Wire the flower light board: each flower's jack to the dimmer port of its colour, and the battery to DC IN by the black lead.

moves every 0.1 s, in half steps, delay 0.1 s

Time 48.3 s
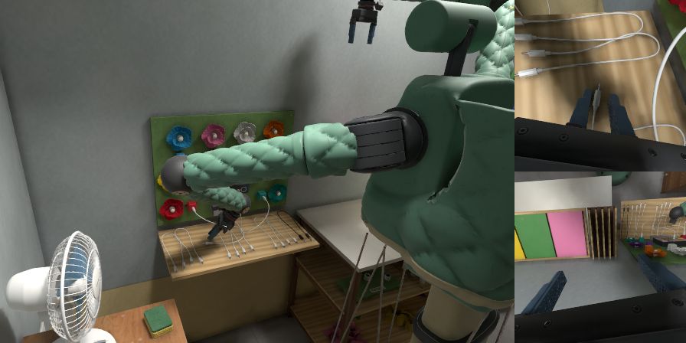C523 R611509643500600500417500445110e727466589 L457718575439579499498500600026e449602479

L502530496
L501526498
L501520498
L500508500
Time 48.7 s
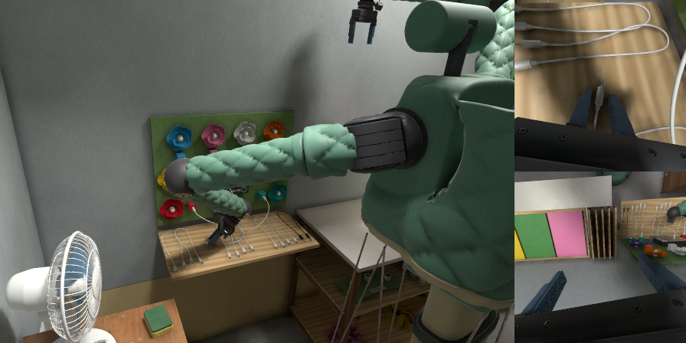C523 R611510643500600500417500445110e727466589 L458724574438579498497500600026e451605481

L501502498
hold
L499498497500500500474
hold
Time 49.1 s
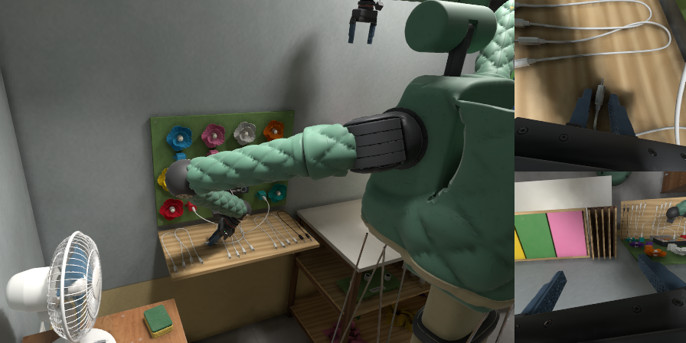C523 R611509643500600500417500445110e727466589 L458726574438579498497500600026e452606482

hold
hold
hold
hold
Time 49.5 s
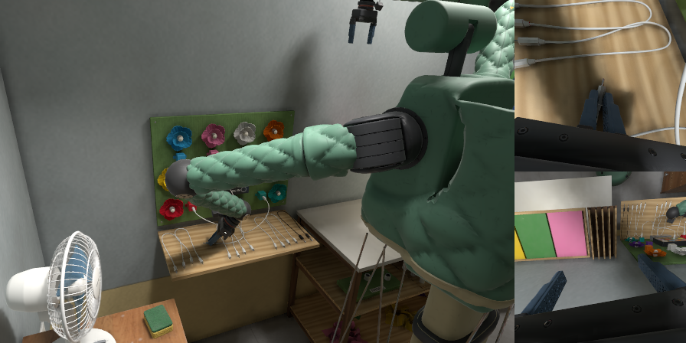C523 R611509643500600500417500445110e727466589 L458726574438579498497500600009e452606482

L506484497500506500500
L511466497500514500500
L524444497500524500500
L538426497500534500500
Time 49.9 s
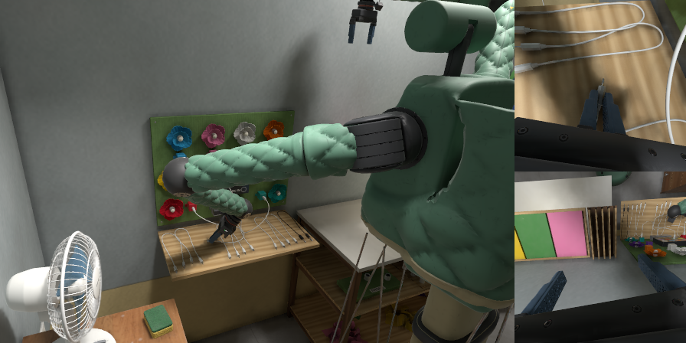C523 R611509643500600500417500445110e727466589 L459721574438579503504500600009e450604480

L552412501500540500500e479446484
L561402505500544500500e480440487
L568398514500546500500e482440491
L567400520500548500500e485442494
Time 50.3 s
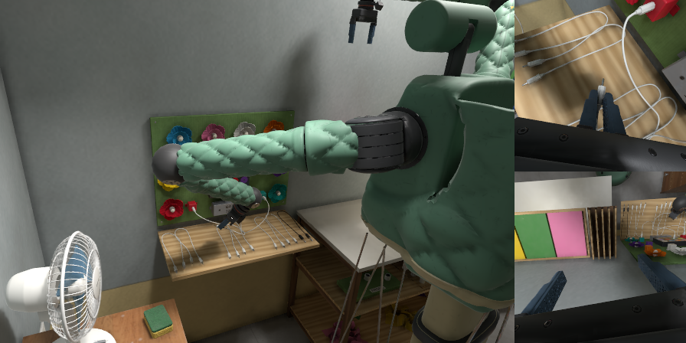C523 R611509642500600500417500445110e727466589 L471701575442578522535500594010e445592475

L563404531500548500500e488444501
L560406541500550500500e494446508
L551412557500552500500e496442516
L541420572500552500500e500446525
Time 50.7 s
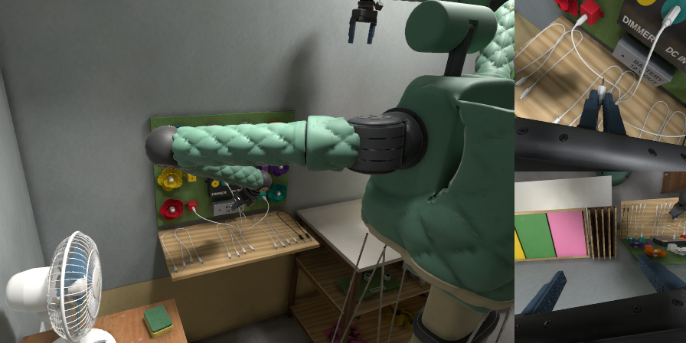C523 R611509643500600500417500445110e727467589 L485681583454578542567500574010e442578473

L523440585500546500500e505454537
L505458591501540498500e509458543
L491476579501530498500
L484488564502520501500
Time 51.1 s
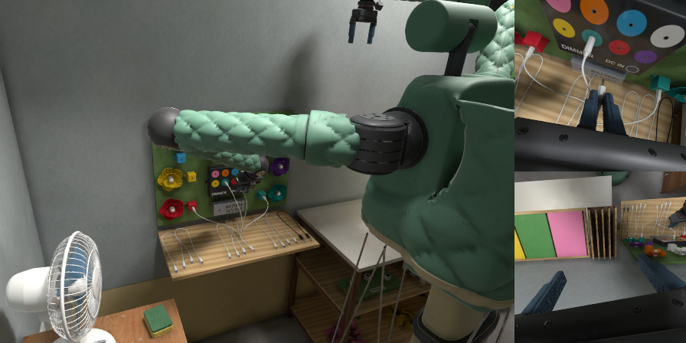C523 R611509643500600500417500445110e727466589 L489669602470578554588500548010e442567479

L484496543502512501500
L488496527500506500500
L493496510
hold
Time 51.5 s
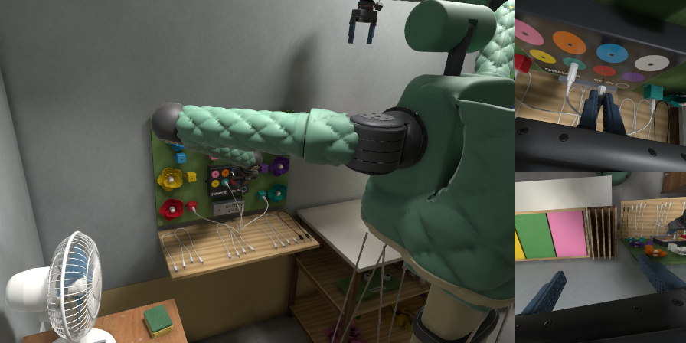C523 R611509643500600500417500445110e727466589 L486669612474578557591501540010e444564484

hold
hold
L499498502503500499500
L497500505504498500500
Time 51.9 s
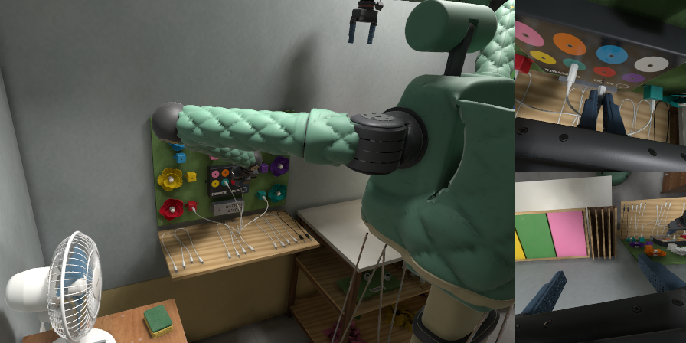C523 R611509643500600500417500445110e727466589 L486669612474578557591500541010e444564484

L495500504
L495498504
L496496507
L495496509
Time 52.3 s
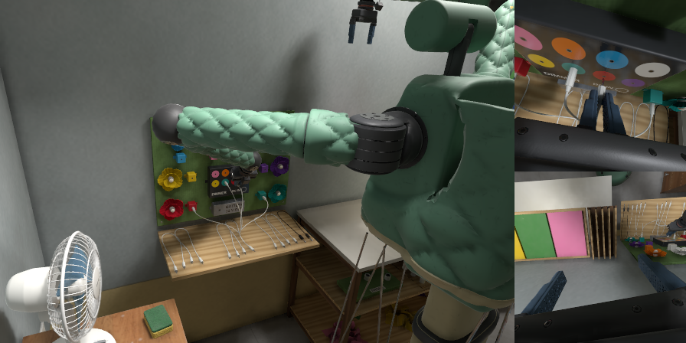C523 R611509643500600500417500445110e727466589 L485669614474577558591500541010e444565485

L494496511
L494496511
L493496512
L492496514
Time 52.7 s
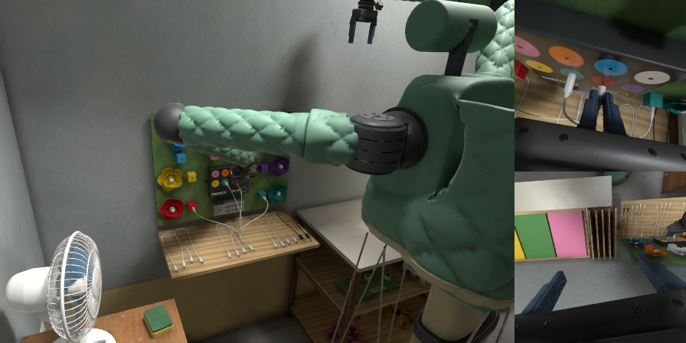C523 R611509642500600500417500445110e727466589 L484669615474578557591500541010e445565486

L492496514
L491496516
L491498518
L490498519
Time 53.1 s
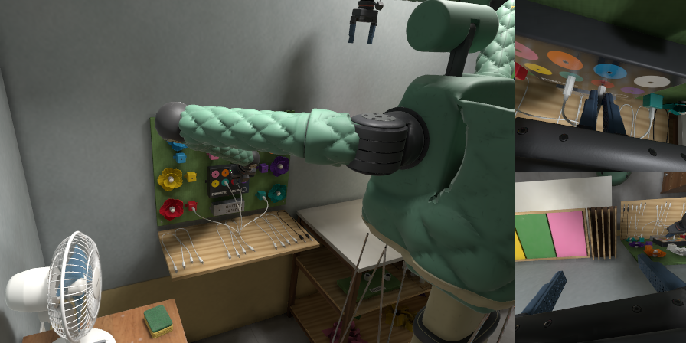C523 R611509642500600500417500445110e727466589 L484669616474578556591500541010e445565488

hold
hold
L492498514
hold
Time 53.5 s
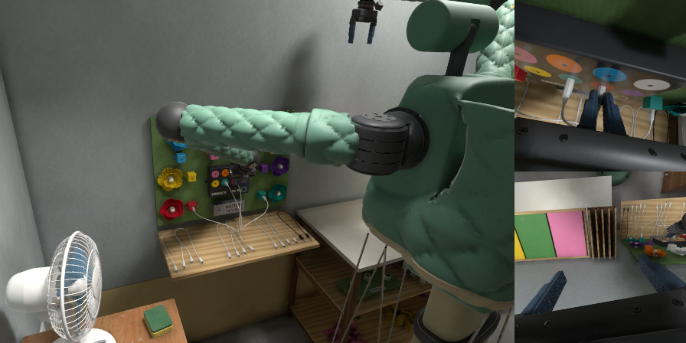C523 R611509642500600500417500445110e726466590 L484669617474578556591500541010e446565488

L493498512
L498498504
L502498496
L503498495
hold
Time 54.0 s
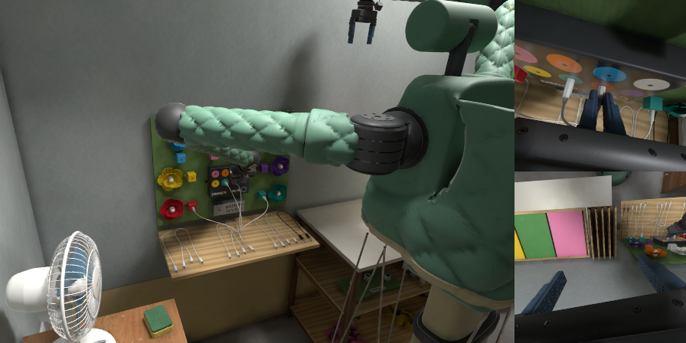C523 R611510643500600500417500445110e726466590 L484669617474578557591500542010e445565488

hold
L503494495
hold
hold
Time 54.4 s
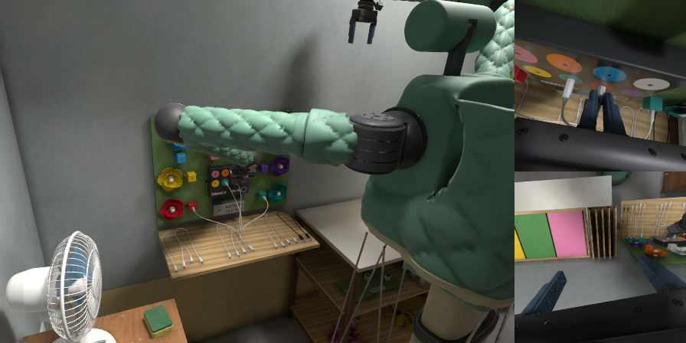C523 R611509643500600500417500445110e727466589 L483669617474577558591500541010e445565487

hold
L501494494500500500512
hold
hold
hold
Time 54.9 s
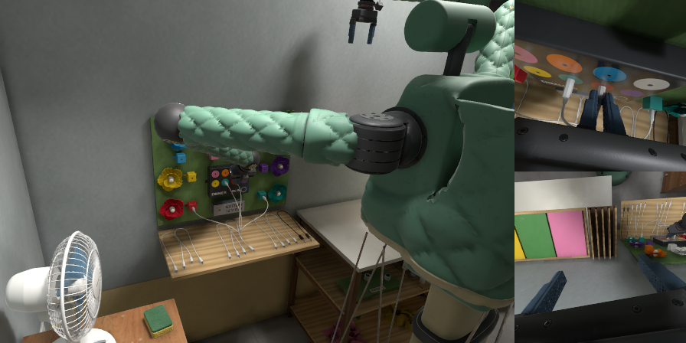C523 R611509643500600500417500445110e727466589 L483669617474577558591500541010e445565487

hold
L505496487
L513494471
L524488447
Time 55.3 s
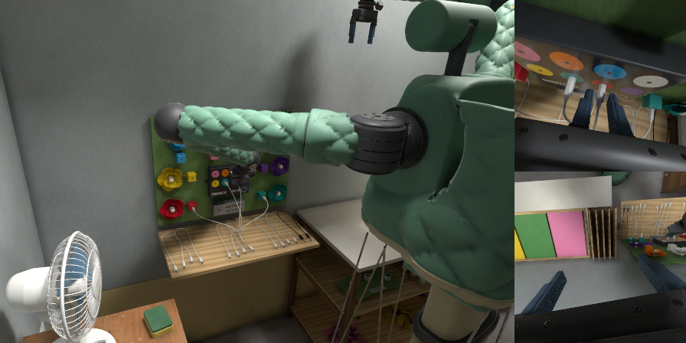C523 R611509642500600500417500445110e727466589 L484668615474577558591500541022e445565486

L533484425498498499504
L538488416488478493500
L540496417476452485500
L538504429473440479500e511504535
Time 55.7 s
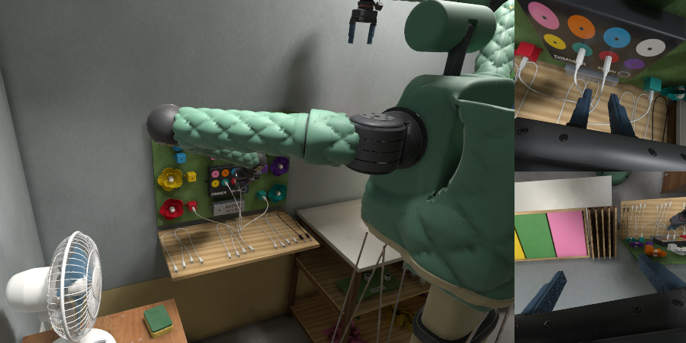C523 R611509642500600500417500445110e727466589 L490666601472580553588500547026e442564479

L534512441475436475500e512512536
L530518448476434473500e510524528
L526520455479434471500e509532521
L523524458485432469500e505536507
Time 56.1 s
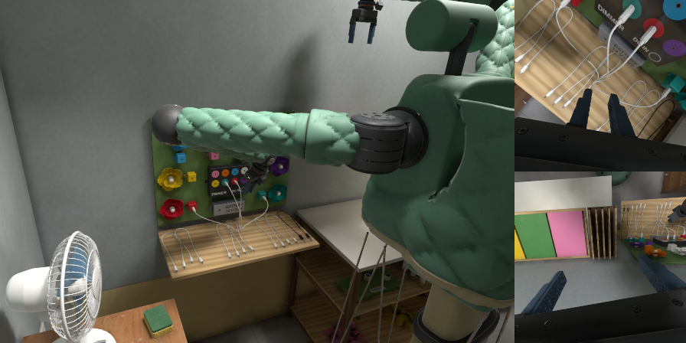C523 R611509643500600500417500445110e727466589 L498668588469593522556499583026e444566483

L521522461491432470500
L517528464495432475500
L514530469499432477500
L513530475501430480500e498540478
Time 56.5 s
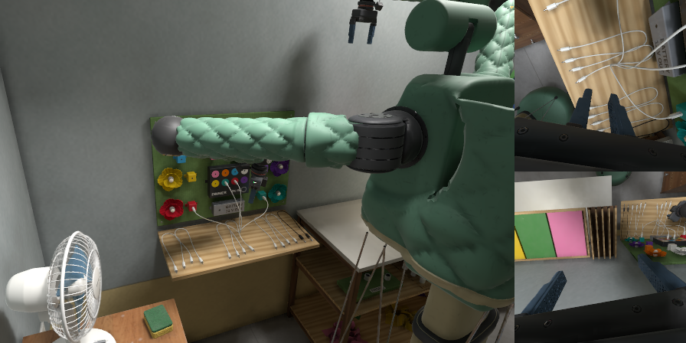C523 R611509643500600500417500445110e727466589 L502674580485599502507499600026e444575481

L512534477502428483500e501538482
L510536481504426488500
L508538481504426493500
L505538482501428498500
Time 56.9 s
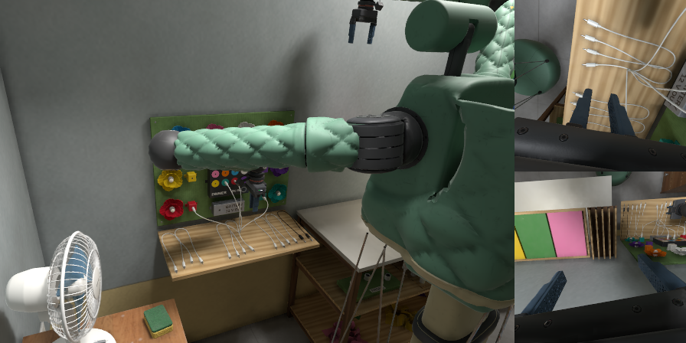C523 R611509643500600500417500445110e727466589 L505682575497600499454500589026e443583475

L503538481498428504500
L504542484493426505500e512536516
L502542488490428506500e515534524
L499544488486426506500e517536527
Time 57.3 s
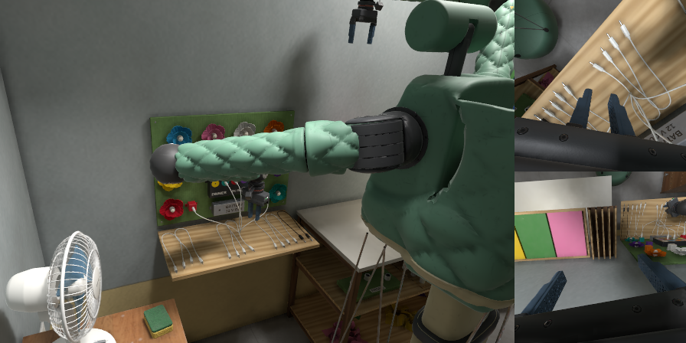C523 R611509642500600500417500445110e727466589 L506691572498600496414500551026e445591473

L499544488482430504500
L499546488477430501500
L498548487476432498500
L498548490475434496500
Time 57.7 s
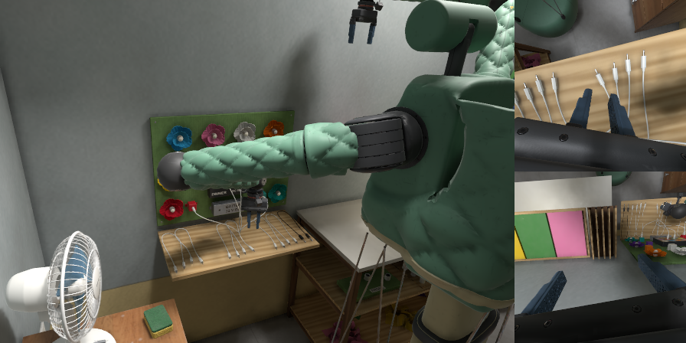C523 R611509643500600500417500445110e727466589 L506700570499599483400500505026e448600477

L498550490476438494500e524546519
L498544492480448491500e521540516
L497538494484458491500e517532511
L498530495489470494500e514528508
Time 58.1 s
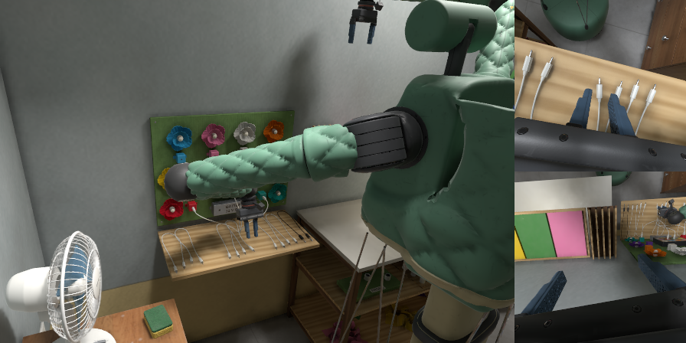C523 R611509643500600500417500445110e727466589 L505713568517593467411500454026e452609479

L500520496494482494500
L499510497497492496500
L498500499500498500500
L501498498
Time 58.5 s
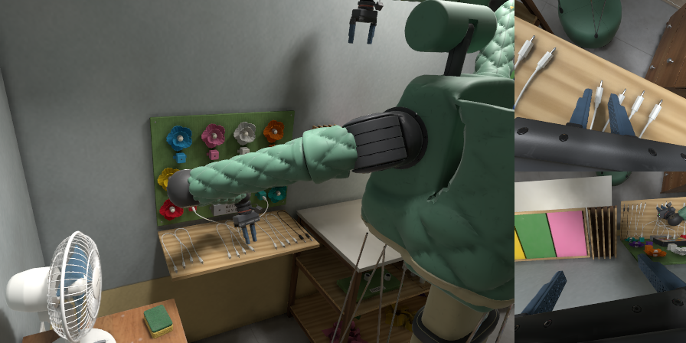C523 R611509643500600500417500445110e727466589 L505718568526590465420500440026e454613479

hold
hold
L499498497
L499502497
L499514497
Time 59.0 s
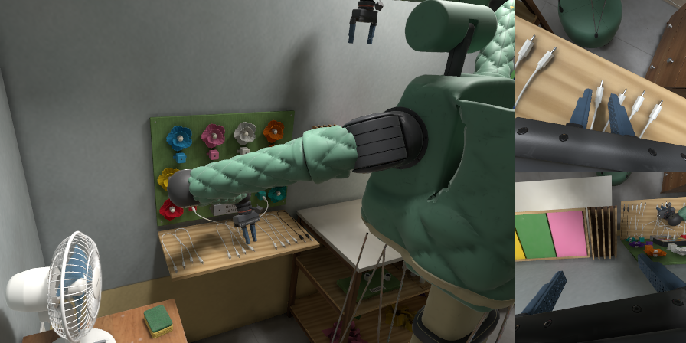C523 R611509643500600500417500445110e727466589 L505718568526590465420500440026e454613479

L499524497
L500530496
L499528497
L499518497
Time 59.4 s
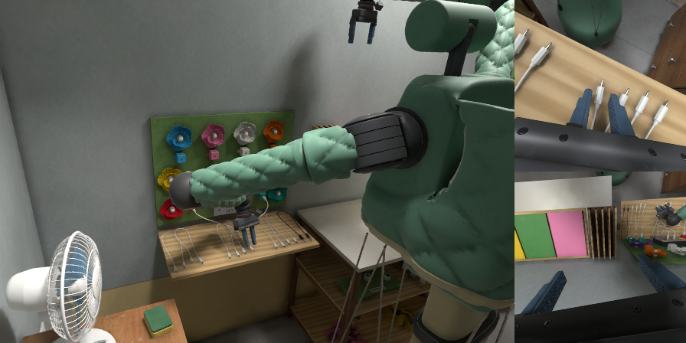C523 R611509643500600500417500445110e727466589 L505723567526590465420500440026e455615479

L501506498
hold
hold
L499498497500500500474
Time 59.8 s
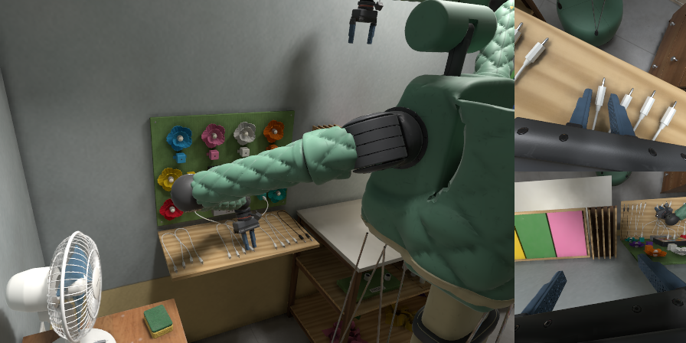C523 R611509643500600500417500445110e727466589 L505726568526590465420500440026e456617480

hold
hold
hold
hold
hold
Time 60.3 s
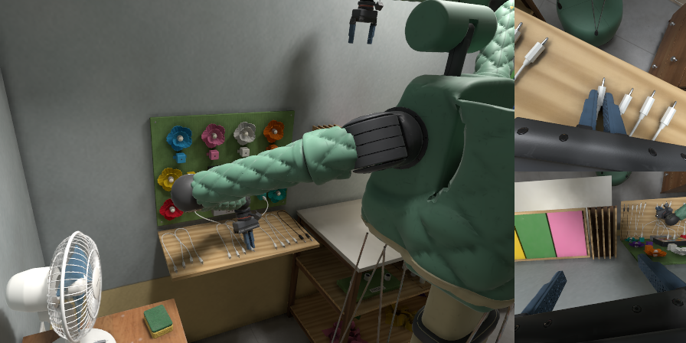C523 R611509643500600500417500445110e727466589 L505726568526590465420500440010e456617480

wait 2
L498488499504506502500
L497476501506516506500
L494462506512530511500e492470519
L490452510517544514500e490462519
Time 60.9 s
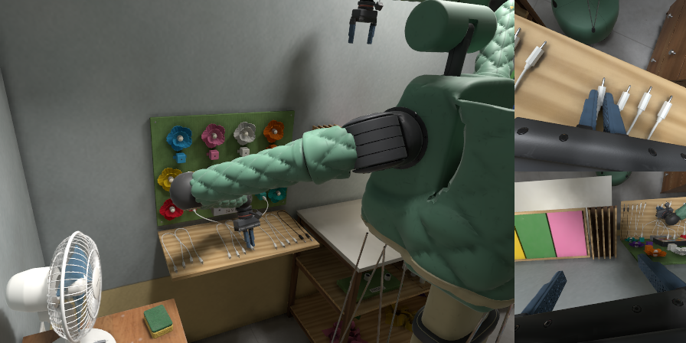C523 R611509643500600500417500445110e727466589 L504724568522591466417500445010e455615480

L486446513522556514500e487460511
L484442517527564512500e483454502
L479438518528566511500e479452493
L477440517528564508500e479456484
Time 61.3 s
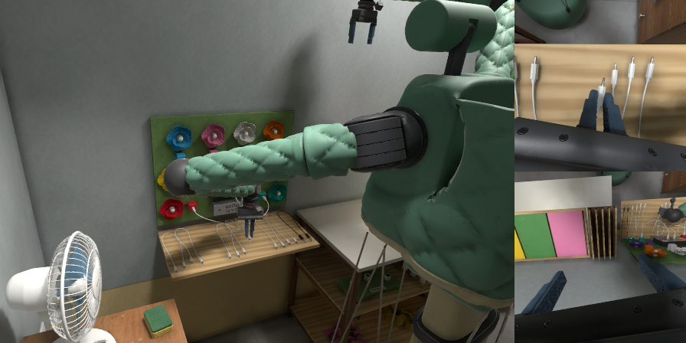C523 R611509643500600500417500445110e727466589 L501711572499598480401496489010e451605480

L478442515526566503500e479458475
L475440516525568500500e479458468
L475444516522568498500e480458469
L475446514520570497500
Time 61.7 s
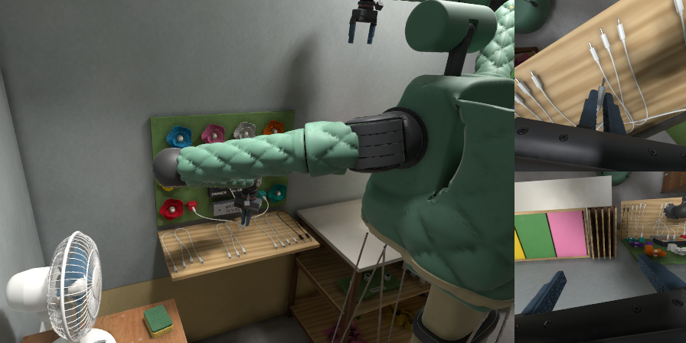C523 R611509643500600500417500445110e727466589 L497700576492600500405493531010e445594474

L475446514515570497500
L476448512511570497500
L473448513509572500500e490462488
L471450512508572502500e493464496
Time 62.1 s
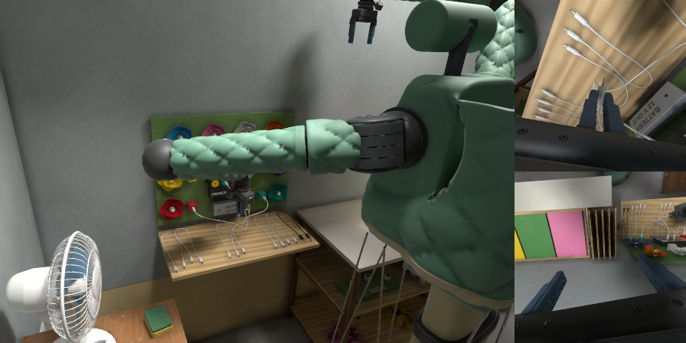C523 R611509642500600500417500445110e727466589 L490688579500599515439488579010e442586466

L470452513504574505500e495466502
L469456511502574510500e497470510
L469458511503572515500e498470512
L468464513507570517500e499474511
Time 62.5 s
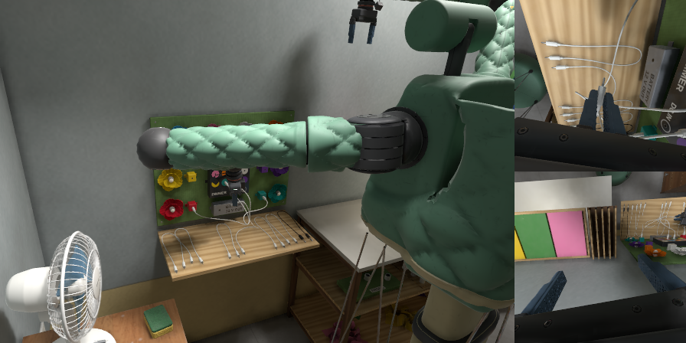C523 R611509643500600500417500445110e727466589 L483678583503599517490484598010e440577463

L466466516509570521500
L465470518513568523500
L465474522516568525500
L463476528521566525500
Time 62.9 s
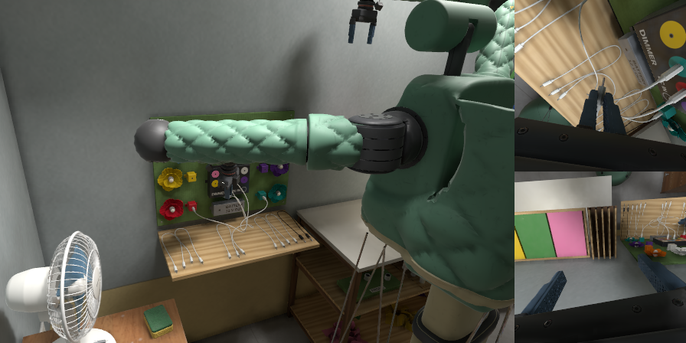C523 R611509643500600500417500445110e727466589 L477672586499597523538479590010e439571462

L464484533524562522500e499494497
L464490537527556517500
L469492540525546513500
L475496539520536509500
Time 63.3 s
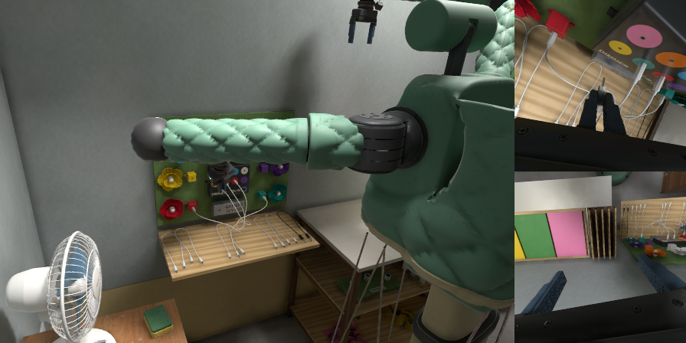C523 R611509642500600500417500445110e727466589 L468669595499591542580475555010e438569459

L481500531513524505500
L489500521507512504500
L496498512
hold
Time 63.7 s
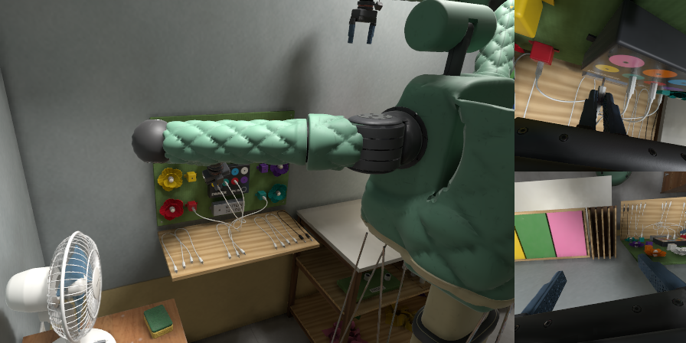C523 R611509643500600500417500445110e727466589 L464669602503587550588474539010e438570460

hold
hold
hold
hold
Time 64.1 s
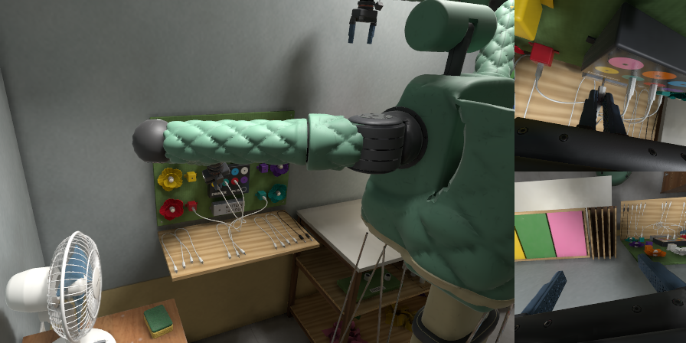C523 R611509642500600500417500445110e727466589 L464669602503587550588474539010e438571460

L503498499
L504498500
hold
L504496497
hold
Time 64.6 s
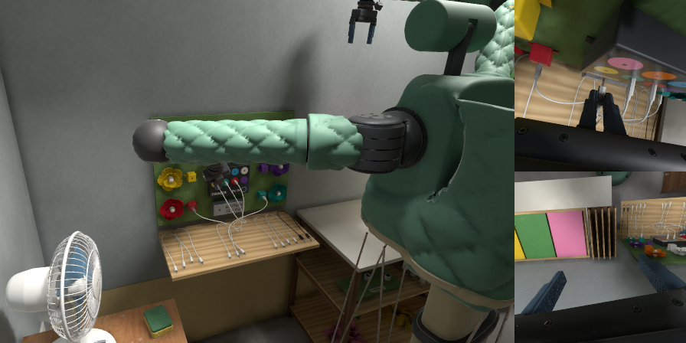C523 R611509643500600500417500445110e727466589 L464670602503587550588474539010e438571460

hold
L499496502
L497496505
L499496506
L499496506
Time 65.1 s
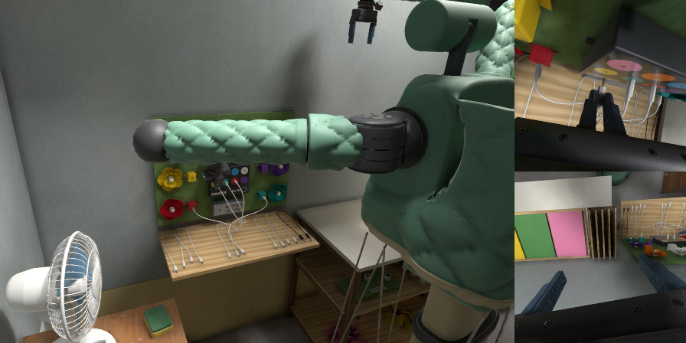C523 R611509642500600500417500445110e727466589 L464669603503587550588474539010e439571461

L498496508
L497496510
L494496511
L493496512
